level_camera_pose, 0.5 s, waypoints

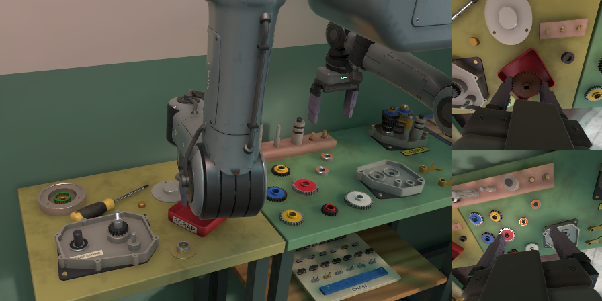R 293 526 1129, 0 100 0, 91 0 41, 94. L -22 624 883, 0 100 0, 99 0 17, 58. Base. Camera 682, 3 50 87, 100 -5 0
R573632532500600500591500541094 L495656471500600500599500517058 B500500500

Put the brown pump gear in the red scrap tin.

R573631532 L495662471500600500599500517051
